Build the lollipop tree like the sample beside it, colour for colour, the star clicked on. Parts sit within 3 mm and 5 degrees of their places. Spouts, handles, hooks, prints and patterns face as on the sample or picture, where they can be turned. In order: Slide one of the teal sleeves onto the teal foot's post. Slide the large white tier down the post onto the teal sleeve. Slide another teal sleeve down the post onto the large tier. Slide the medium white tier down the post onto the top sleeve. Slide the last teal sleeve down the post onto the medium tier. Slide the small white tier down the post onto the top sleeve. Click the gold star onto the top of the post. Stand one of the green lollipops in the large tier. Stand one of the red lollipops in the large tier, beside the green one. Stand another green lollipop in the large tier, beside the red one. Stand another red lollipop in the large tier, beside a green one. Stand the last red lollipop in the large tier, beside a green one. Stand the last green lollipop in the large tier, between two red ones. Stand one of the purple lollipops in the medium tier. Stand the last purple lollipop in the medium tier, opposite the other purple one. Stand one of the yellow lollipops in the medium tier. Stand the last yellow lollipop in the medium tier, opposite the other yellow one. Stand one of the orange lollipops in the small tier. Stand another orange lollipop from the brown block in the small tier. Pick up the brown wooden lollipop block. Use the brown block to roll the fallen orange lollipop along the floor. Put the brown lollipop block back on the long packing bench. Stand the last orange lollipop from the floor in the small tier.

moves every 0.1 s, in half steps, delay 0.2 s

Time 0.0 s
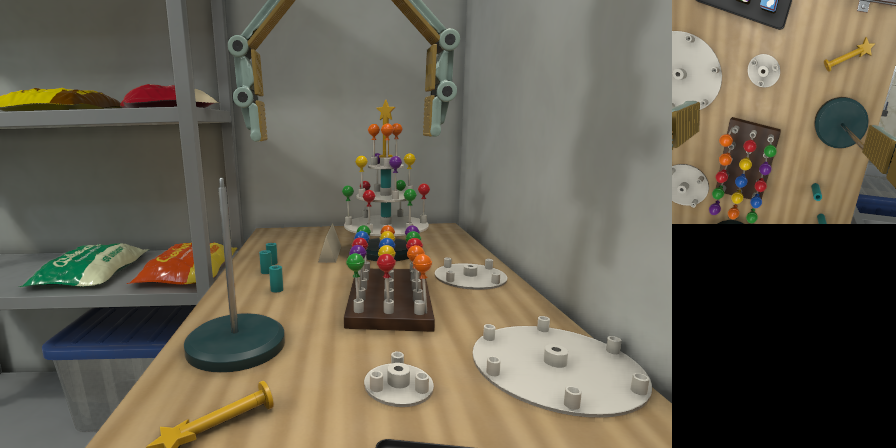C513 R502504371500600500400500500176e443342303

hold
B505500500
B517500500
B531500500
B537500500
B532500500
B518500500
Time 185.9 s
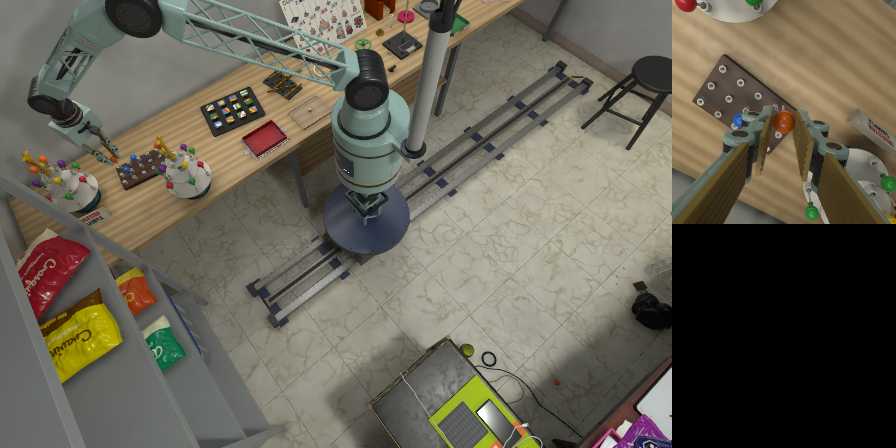C565 R275778462494600505448501415025e381629468

R589454454498522495500
R591456457498522495500
R594454460500520496500
R595454467500520496500
R596454476500520496500
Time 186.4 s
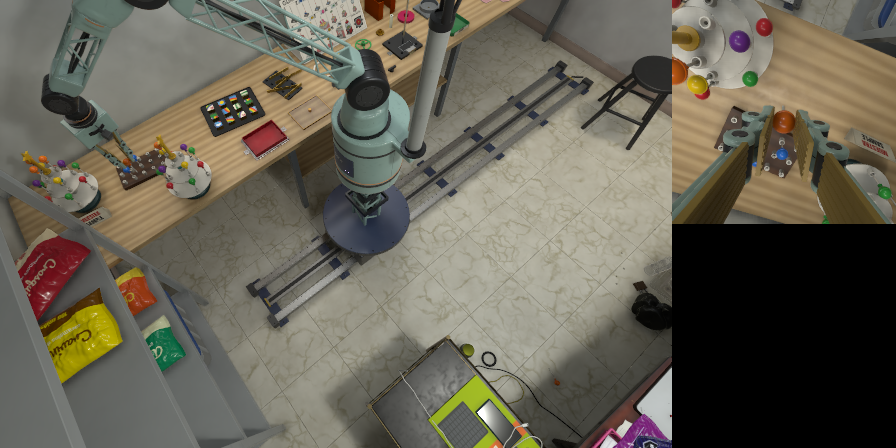C565 R299766450494600505432499426025e398608462

R597456487498522495500
R596466506498524495500
R591480525500526496500
R563504543500524496500
R533524549500520496500
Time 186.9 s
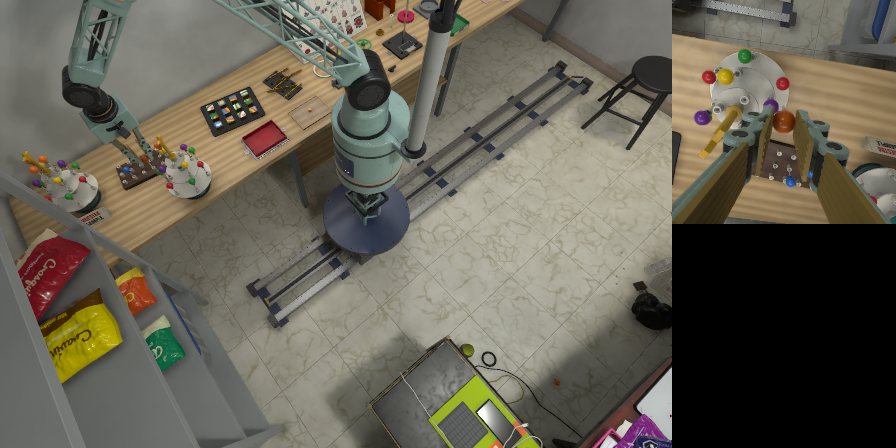C565 R322755446494600505420498440025e414594461

R510530542500514496500
R503522527500508496500
R500510511
hold
hold
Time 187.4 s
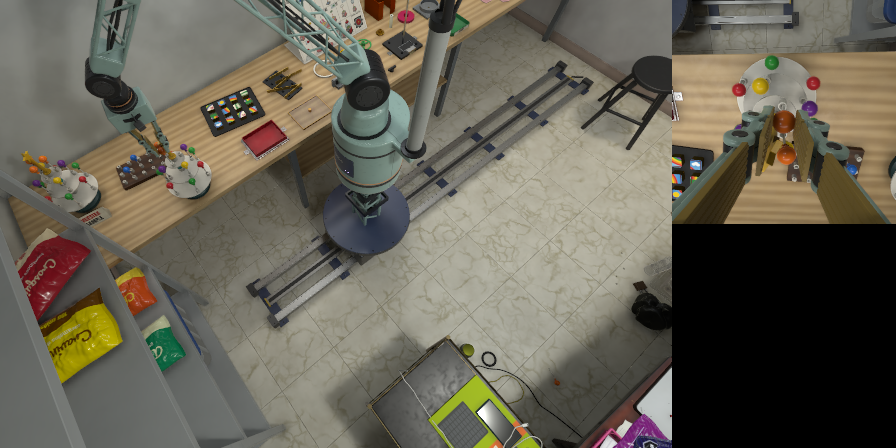C565 R331759457496600504412498453025e416591467

hold
hold
hold
R499504502499500502500
R499508502
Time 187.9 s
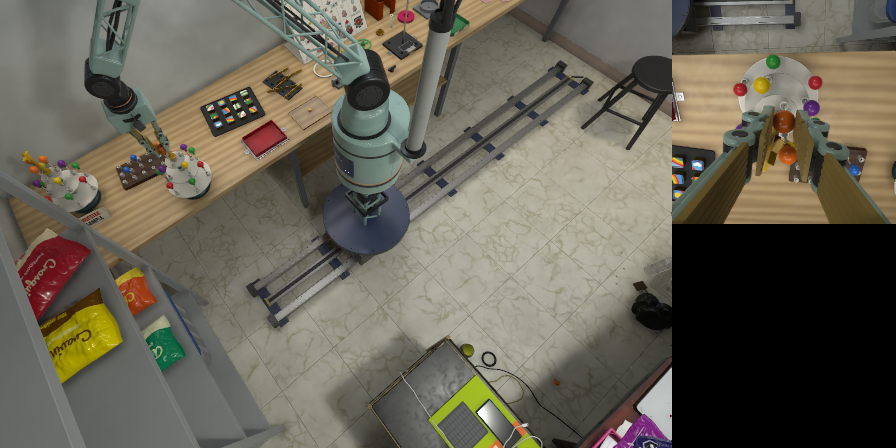C565 R331760457496600505412499453025e416591466

R499510502497500501500
R500512500
R499512502
R500512500
R500512500
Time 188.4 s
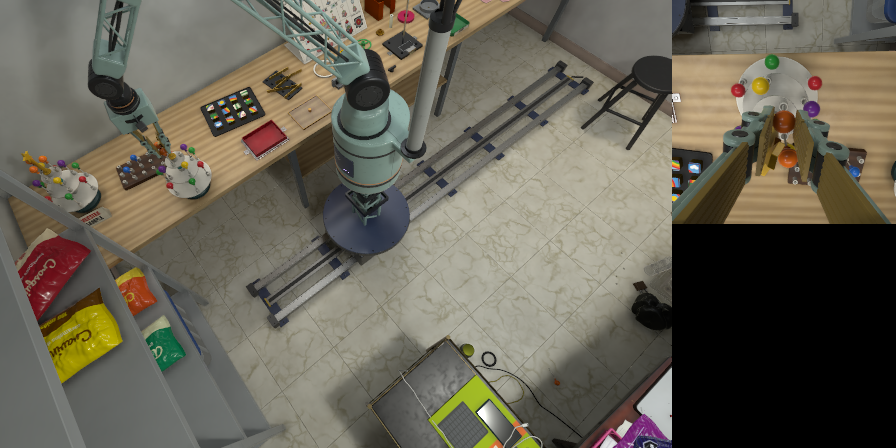C565 R331762457495600504412498453025e415592467

R500512500
R500512500
R499510502500500500507
R498506499
R498502499
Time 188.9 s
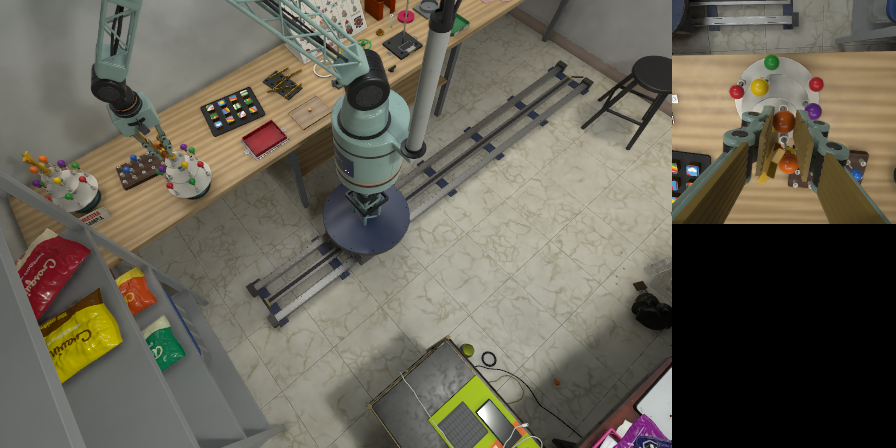C565 R331765457496600504412498453025e413594467

R500500500
hold
hold
hold
R501480498
R503462499500498500500
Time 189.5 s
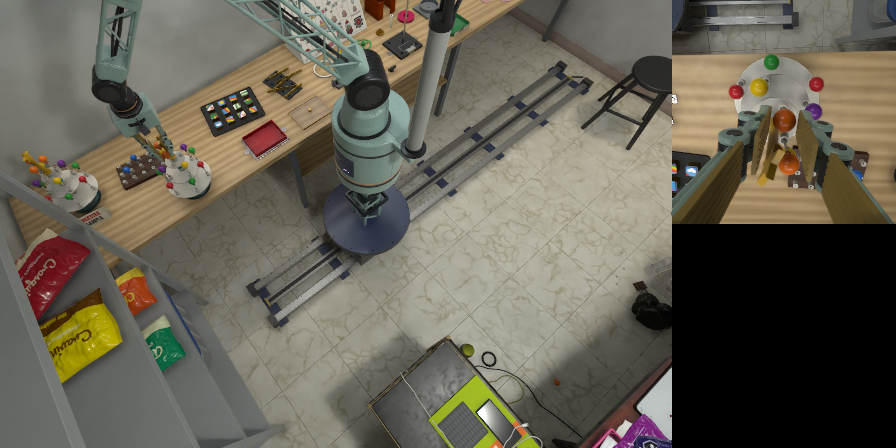C565 R331766457496600504412498453032e413594467

R503454499500486500500
R503460499501474498500
R501460498499468497500
R503456499500464496500
R502458501500464496500
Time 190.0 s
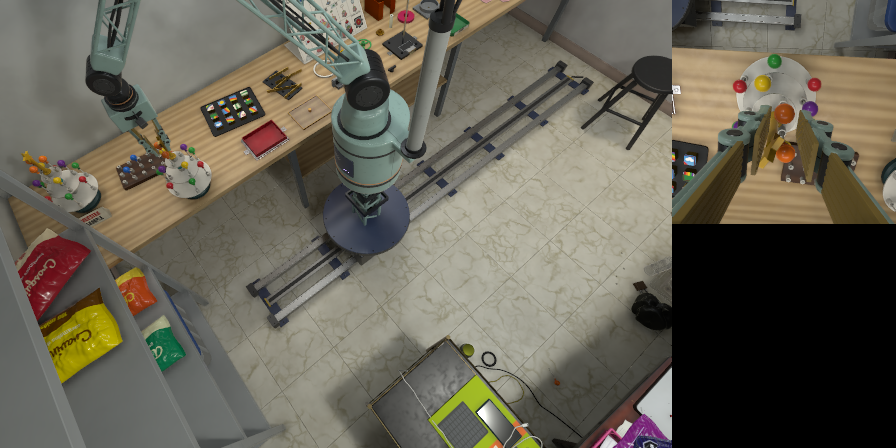C565 R331757457495600503417498445032e418590467

R503458499500464496500
R503456499499464497500
R504456501499464497500
R504460506500464496500
R503462510500466496500
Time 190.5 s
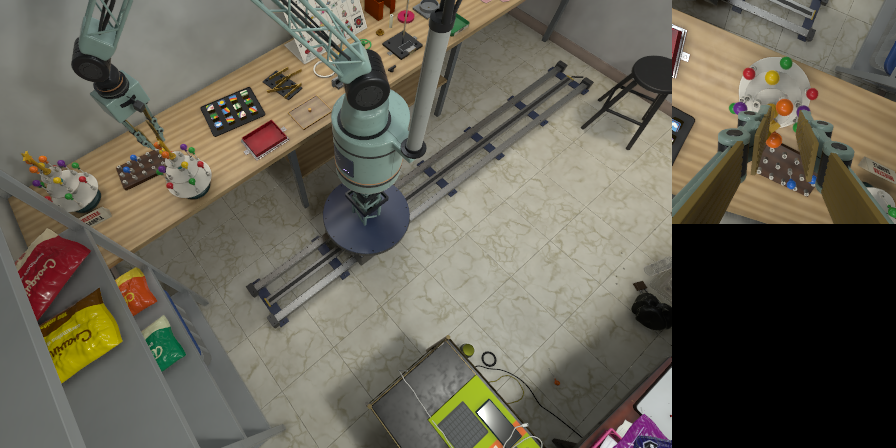C565 R332744457497600501443499418032e425584470

R503468510500470496500
R504474506499476497500
R501482503499484497500
R499488502501490498500
hold
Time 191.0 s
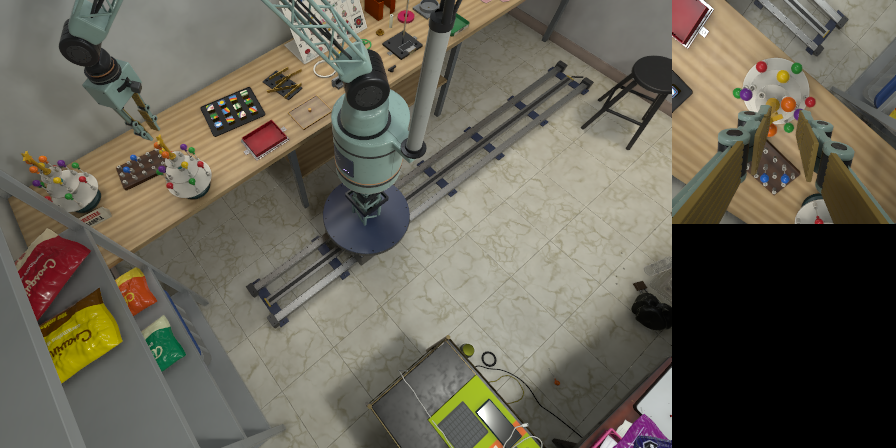C565 R333735459499600500467500405032e429582472

hold
hold
hold
B496500500
B489500500
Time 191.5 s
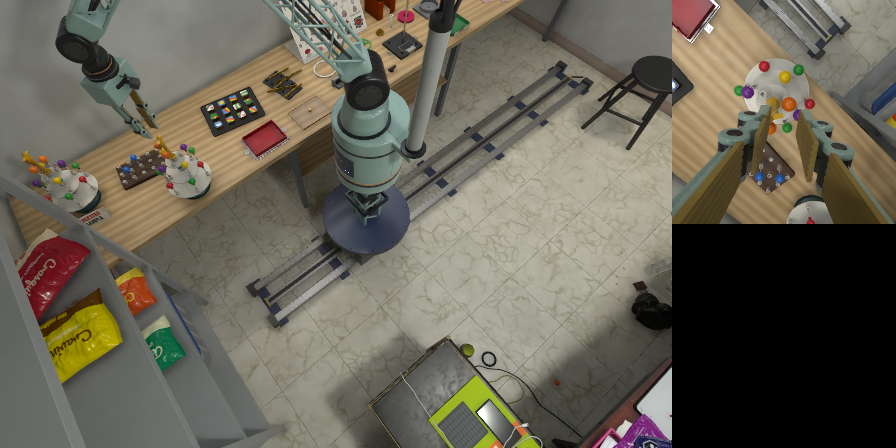C565 R333734459500600500470500405032e429582471

B480500500
B472500500
B465500500
B459500500
B453500500
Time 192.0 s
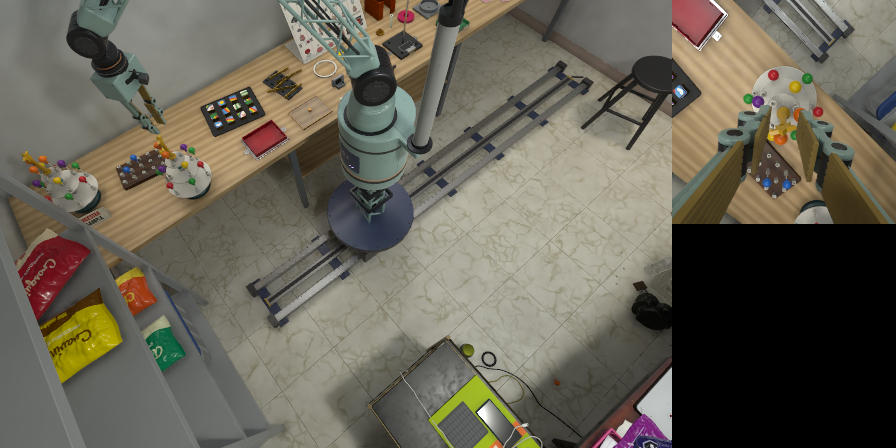C565 R342735465500600501470501405032e437582478

B447500500
B442500500
B438500500
B435500500
B433500500
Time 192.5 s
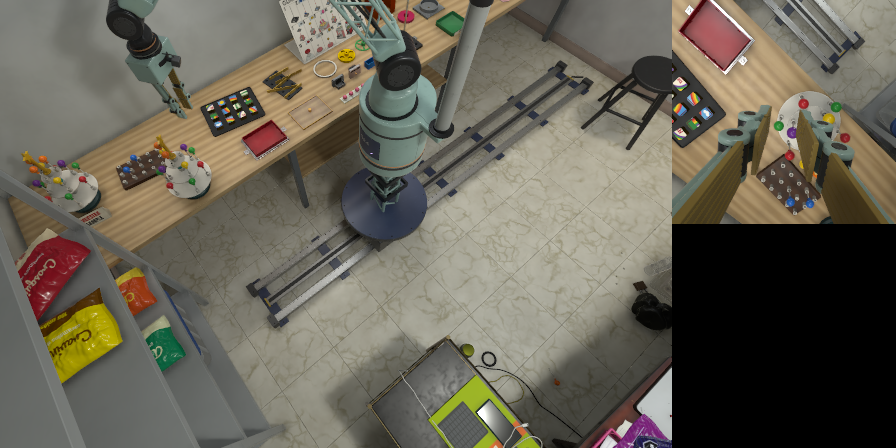C565 R365734483500600500470500405032e460582496

B432500499
B432500499
B433500500
B434500500
B436500500
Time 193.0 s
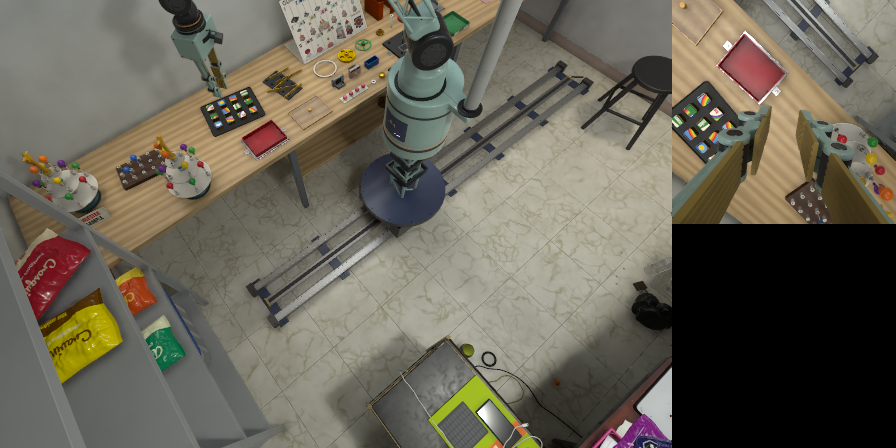C565 R394734505500600500470500405032e489582518

B440500500
B445500500
B451500500
B457500500
B463500500
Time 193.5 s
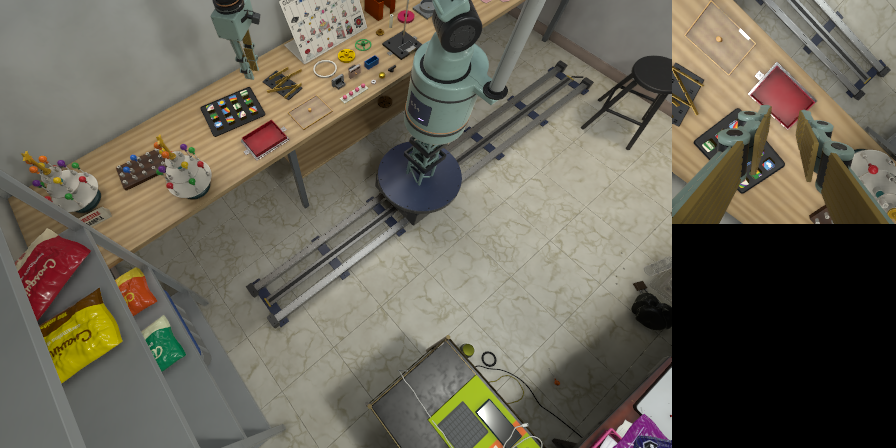C565 R417734522500600500470500405032e510582533

B470500500
B477500500
B485500500
B493500500
hold
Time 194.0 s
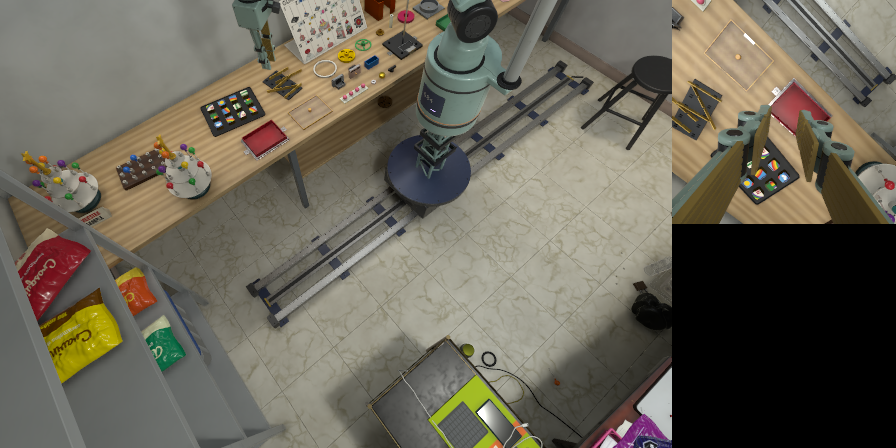C565 R431734533500600500470500405032e526582545

hold
hold
hold
hold
R500504500
R500512500e500512500
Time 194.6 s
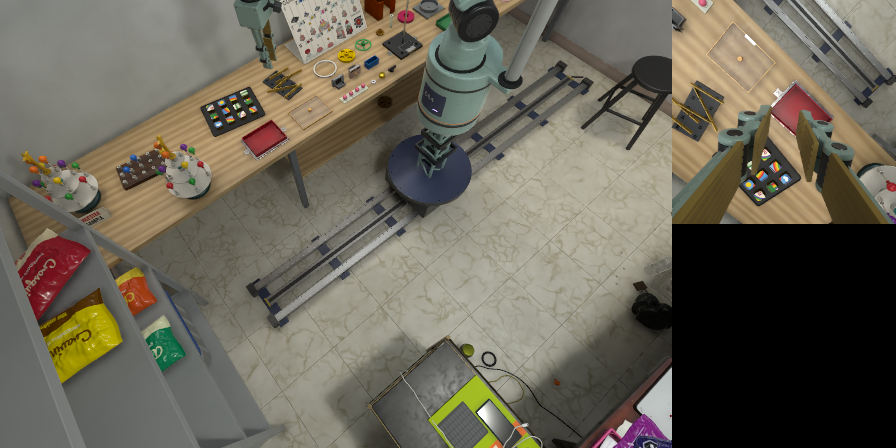C565 R431734533500600500470500405032e526582545

R500524500e502526501
R500534500e502536501
R500542500e500540500
R500550500e496544500
R500550500e496544499
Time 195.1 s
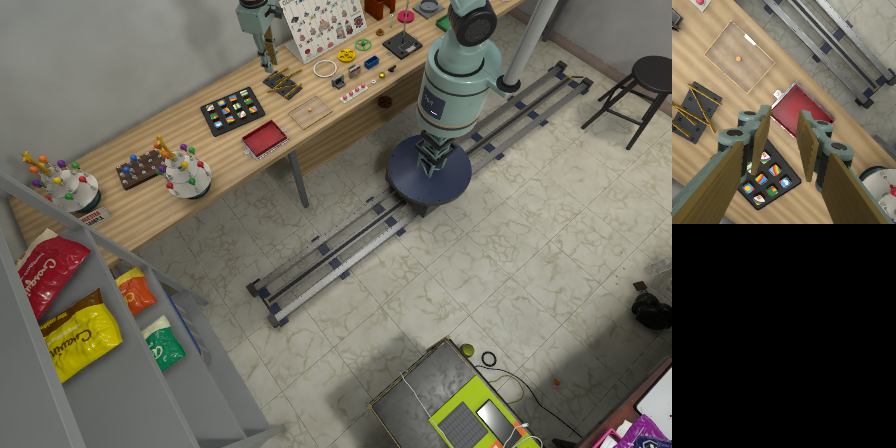C565 R431742533500600500470500405032e526589545

R500548500e498542499
R500540500e500540500
R500540500e502540501
R500540500e502540501
R500540500e502540501
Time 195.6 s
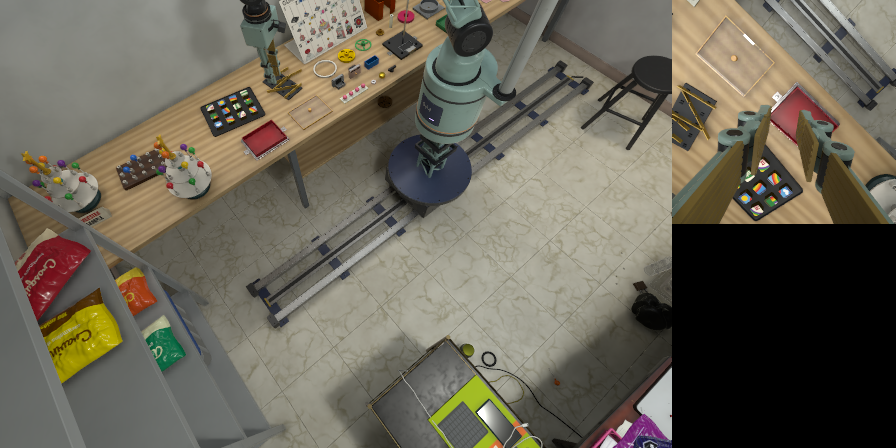C565 R431754533500600500470500405032e526600545

R500542500e500540500
R502540501e500540500
R500538500e502540501
R500540500e502542501
R500542500e502542501
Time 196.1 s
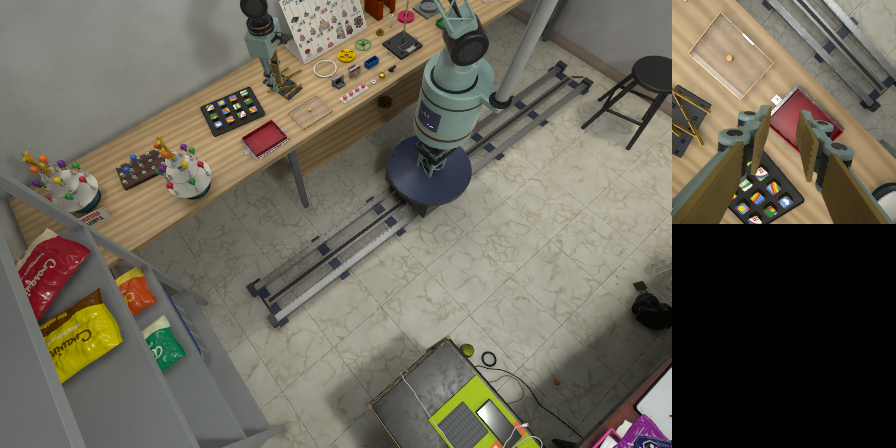C565 R431764533500600500470500405032e526609545

R500546500e500544500
R500542500e500542500
R500542500e500542500
R500540500e502540501
R500540500e502540501
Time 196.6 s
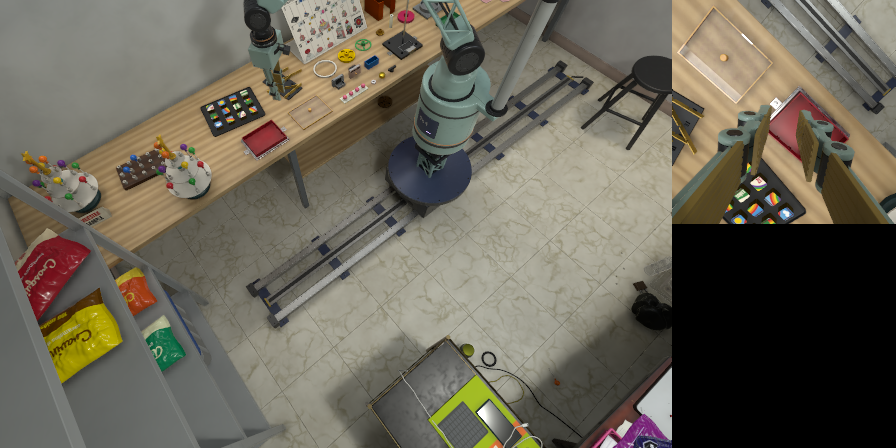C565 R431775533500600500470500405032e526620545

R500540500e500540500
R500538500e502540501
R500530500e506538500
R500518500e506526500
hold
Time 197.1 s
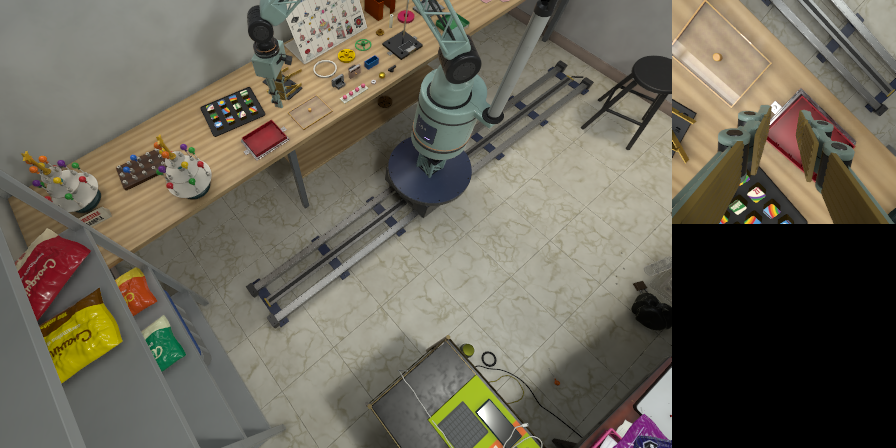C565 R431787533500600500470500405032e526633545

hold
hold
hold
hold
R510504508
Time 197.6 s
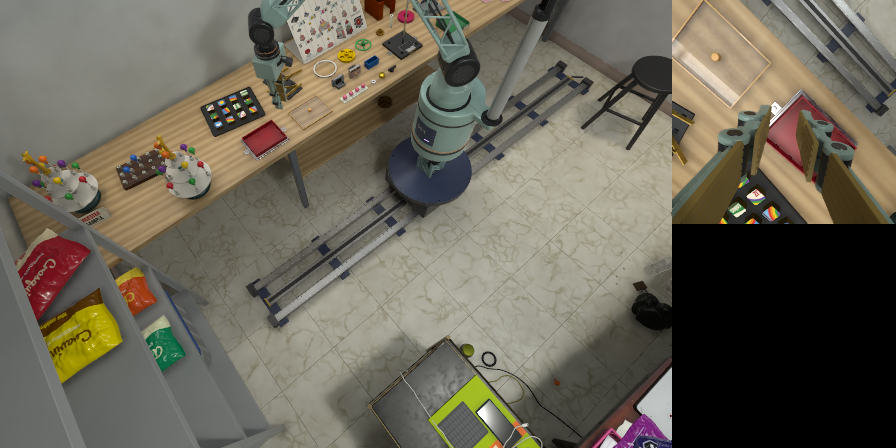C565 R431787533500600500470500405032e527635545

R523510519
R539522540500498500500
R548536554
R554548562500498500500
R553554564500498500500
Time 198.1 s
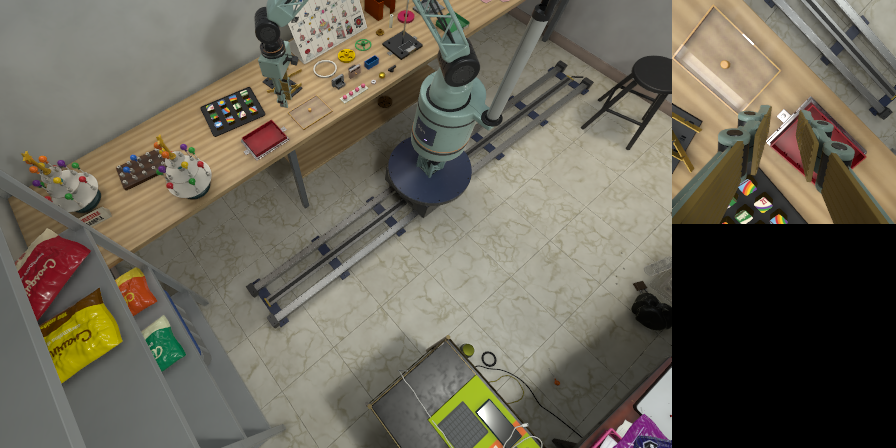C565 R438792541500600500471500404032e529633549

R551558564500496500500
R547564562
R543568556503498499500
R537570550503498499500
R527566536
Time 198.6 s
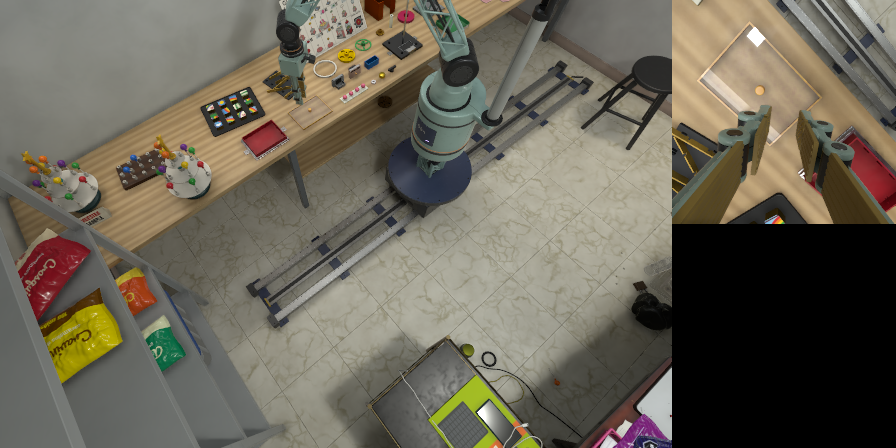C565 R451808557499600499473499404032e528633557

R516558521503498499500
R507540509
R505524504503498499500
R502510501
hold
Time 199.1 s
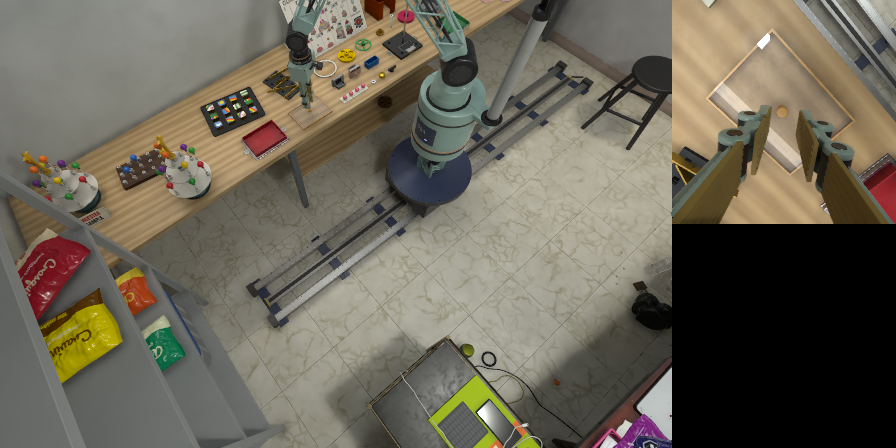C565 R455821563500600500475500403032e520638560

hold
hold
R499514502500500500496
R501526503
R499538502
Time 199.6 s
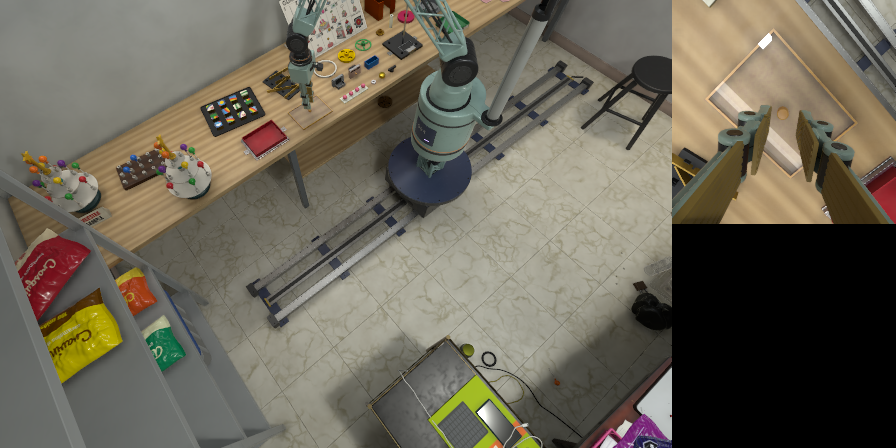C565 R455823563500600500475500403032e519639560

R500538500
R499532502
R502520501
R500508500
hold
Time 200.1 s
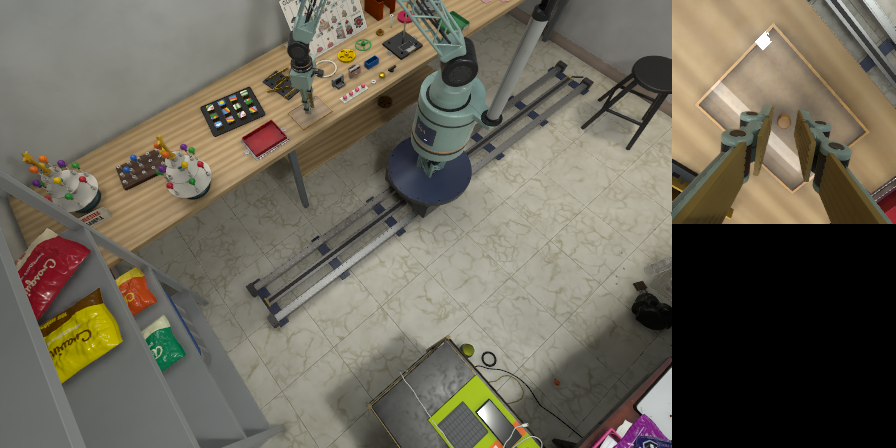C565 R455831563500600500475500403028e513644561

hold
R500500500500500500482
hold
hold
hold
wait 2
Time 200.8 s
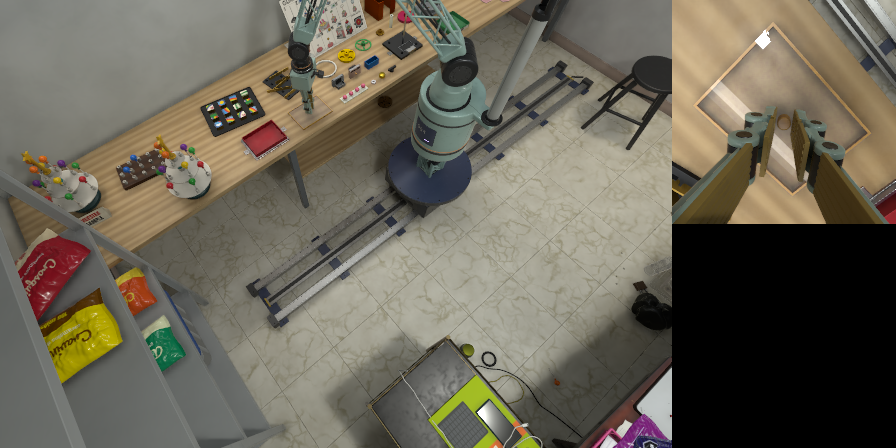C565 R455832563500600500475500403015e513644561

R500500500500500500494
hold
hold
R500496500
R500494500
hold
R500492500
hold
hold
R500496500
R500500500500500500519
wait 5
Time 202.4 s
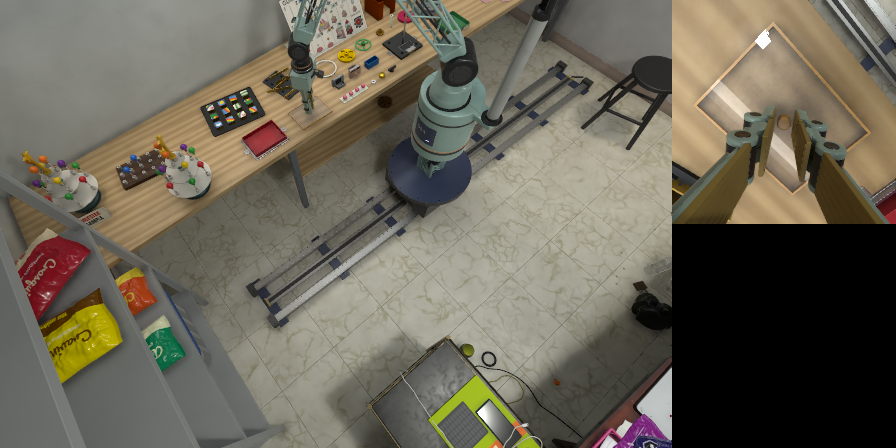C565 R455832563500600500475500403034e513644561

R500498500
R500488500
R500470500
R495442502500498500500
R485420505500494500500
R465416513500484500500
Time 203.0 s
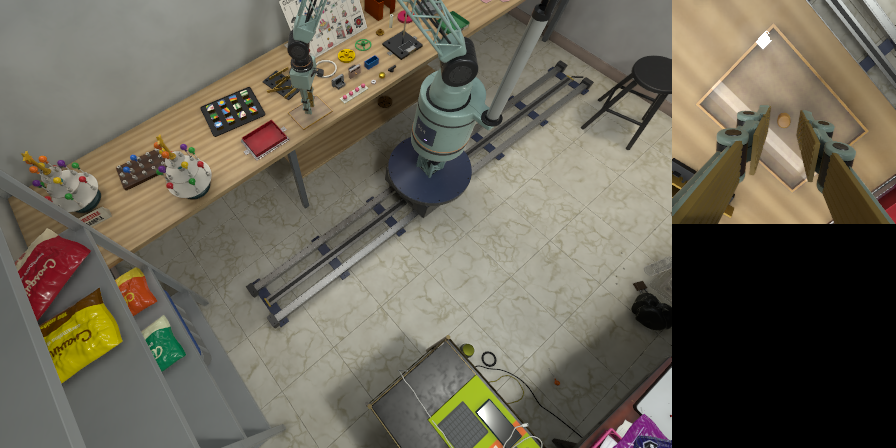C565 R455827563500600500475500403034e518640561

R446428519501474498500
R432446522501468498500
R427458524501466498500
R425466525500464500500
R425468525500464500500
